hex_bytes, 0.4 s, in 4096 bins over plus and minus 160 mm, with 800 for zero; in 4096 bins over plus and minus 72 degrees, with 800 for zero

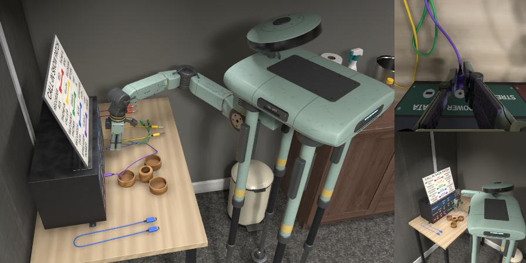R -327 1101 1269, -16 99 -3, 22 0 -98, 11. Base. Camera 1154, 2 62 78, 100 -3 0

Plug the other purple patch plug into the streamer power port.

7607F48107FC8007E3FF4800800800
